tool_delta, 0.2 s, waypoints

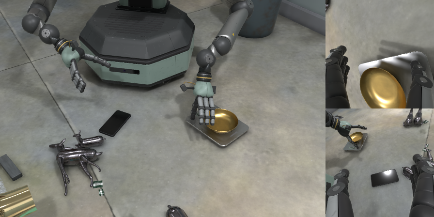R -264 786 1148, 74 52 -43, -56 12 -82, 126, tips 0 -75 145, 23 74 147, 0 74 147, -23 74 147. L 145 942 1075, -10 83 -55, -28 51 82, 126, tips 0 76 145, 23 -74 147, 0 -74 147, -23 -74 147. Camera 1016, 0 64 77, 100 0 0

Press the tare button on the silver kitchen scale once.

R500500500 L502498497500500500500t500498500i500502500m500502500r500502500
